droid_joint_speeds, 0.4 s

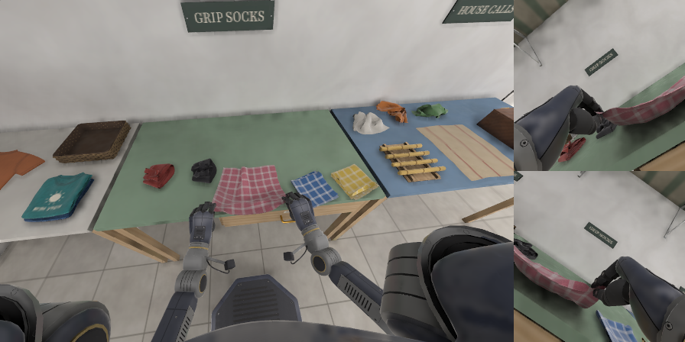R joints -50 -40 19 102 45 33 -28, 409 -160 892, 81 18 -56, 55 13 83, 0, tips 13 42 124, 23 52 126, 6 51 126, -13 47 122, -28 49 109. L joints -4 -34 -8 101 6 26 -10, 404 117 893, 82 -11 -55, -55 8 -83, 0, tips 13 -51 120, 18 -58 126, 4 -51 124, -11 -47 120, -28 -51 110. Torso joints 626. Base. Camera 105 -10 1481, 61 -7 -79, -12 -99 0

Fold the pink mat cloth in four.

[0.00, 0.00, 0.00, 0.00, 0.01, 0.01, 0.00, 1.00, 0.000, 0.000, 0.000, 0.000, 0.000, 0.000, 0.000, 0.000, 0.000, 0.000, 0.000, 0.000, 0.000, 0.000, 0.000, 0.00, 0.00, 0.00, -0.01, 0.01, 0.01, -0.01, 1.00, 0.000, 0.000, 0.000, 0.000, 0.000, 0.000, 0.000, 0.000, 0.000, 0.000, 0.002, 0.000, 0.000, 0.000, 0.000, 0.011, 0.000, 0.000, 0.000]
